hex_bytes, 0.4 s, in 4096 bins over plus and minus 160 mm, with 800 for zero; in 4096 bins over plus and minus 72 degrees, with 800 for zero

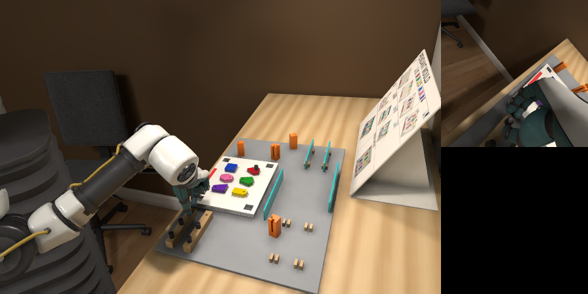R -130 515 635, 0 100 0, 5 0 100, 18, tips 15 31 125, 23 64 125, 6 63 125, -10 40 66, -21 39 60. Base. Camera 559, -5 49 87, 99 10 0

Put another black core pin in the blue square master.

800800800800800800FFF8028458018007A87FF8007B47FE800800800800800800800800800
